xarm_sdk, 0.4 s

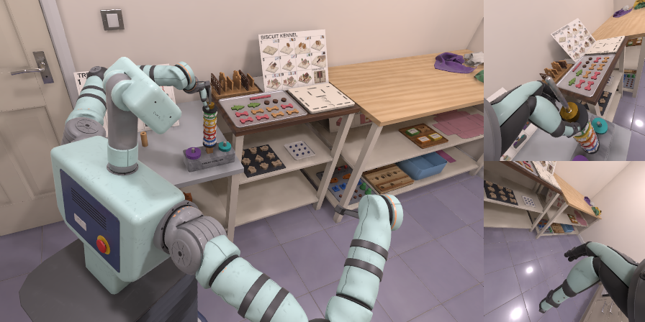R 430 -499 268, 0 0 -100, 100 0 0, 81, tips 13 -10 103, 18 89 104, 3 90 105. L 576 205 294, 22 -30 -93, -84 -54 -2, 26, tips 12 -13 104, 13 -66 106, 6 -36 62. Base. Camera -212 -526 942, 62 43 -65, 62 -78 8
right.set_servo_cartesian([429.8, -498.8, 267.6, -179.9, -0.1, 90.0])
right.set_gripper_position(850)
right.move_thumb(12.6, -10.4, 103.3)
right.move_index(17.8, 89.0, 104.3)
right.move_middle(3.4, 89.6, 105.3)
left.set_servo_cartesian([576.1, 205.4, 293.9, -178.5, -21.7, -58.0])
left.set_gripper_position(274)
left.move_thumb(12.4, -12.7, 104.4)
left.move_index(12.9, -66.4, 105.6)
left.move_middle(5.5, -36.1, 61.8)
base.move(0.0, 0.0, 0.0)

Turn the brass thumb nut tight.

right.set_servo_cartesian([430.2, -499.4, 267.2, -179.9, -0.1, 90.0])
right.move_thumb(12.6, -10.3, 103.3)
left.set_servo_cartesian([576.8, 204.8, 295.6, -177.8, -21.5, -44.0])
left.set_gripper_position(276)
left.move_thumb(12.6, -12.7, 104.4)
left.move_index(12.7, -67.2, 105.6)
left.move_middle(5.6, -36.2, 61.9)
base.move(-0.1, 0.0, 0.0)
